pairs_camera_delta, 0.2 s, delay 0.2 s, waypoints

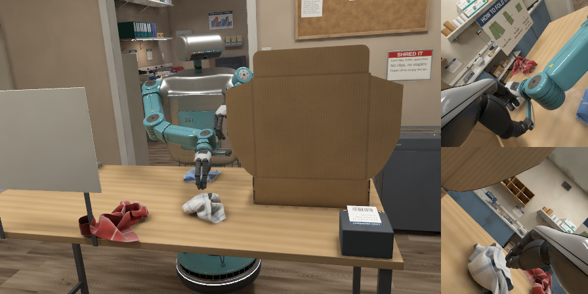R -60 129 1253, -3 95 -30, -17 -30 -94, 0, tips 14 43 125, 22 49 125, 4 47 126. L 17 -47 1373, 6 96 27, 59 -25 77, 35, tips 15 -22 124, 21 -72 126, 4 -72 125. Base. Camera 536, -7 -96 -27

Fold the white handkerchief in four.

R: position x=+1 y=-20 z=-3 rotation rx=+2.8 ry=-2.8 rz=-1.4 thumb thumb_x=+1 thumb_y=+1 thumb_z=-1 index index_x=-1 index_y=+1 index_z=+0 middle middle_x=+1 middle_y=+4 middle_z=-1 | L: position x=+0 y=+0 z=+0 rotation rx=-0.1 ry=+0.6 rz=+0.0 grip=-1 thumb thumb_x=+0 thumb_y=-1 thumb_z=+0 index index_x=+0 index_y=+1 index_z=+0 middle middle_x=+0 middle_y=+1 middle_z=+0 | base forward=-1 left=+0 turn_left=+0.0
